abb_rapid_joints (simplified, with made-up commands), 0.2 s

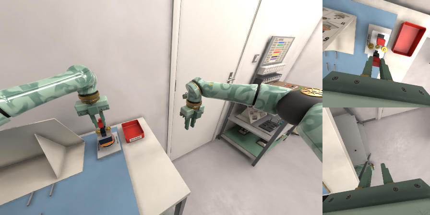R joints 110 34 -104 78 -111 101 -10, 582 -219 125, 0 0 -100, 36 -93 0, 27. L joints 107 31 -89 72 135 -118 -78, 593 210 182, 0 0 -100, 35 -94 1, 19. Torso joints 290. Base. Head -8 31. Camera 175 -13 498, 85 -12 -52, -14 -99 0
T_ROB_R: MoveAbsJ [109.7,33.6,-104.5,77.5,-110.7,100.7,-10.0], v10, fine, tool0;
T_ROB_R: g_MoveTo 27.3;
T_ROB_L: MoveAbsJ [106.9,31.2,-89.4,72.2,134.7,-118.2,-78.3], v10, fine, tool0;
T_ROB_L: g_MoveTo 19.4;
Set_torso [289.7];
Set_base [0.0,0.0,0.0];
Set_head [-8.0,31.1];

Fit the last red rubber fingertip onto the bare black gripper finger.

T_ROB_L: MoveAbsJ [106.2,31.4,-89.3,72.6,133.9,-117.5,-78.5], v30, fine, tool0;
T_ROB_L: g_MoveTo 9.3;
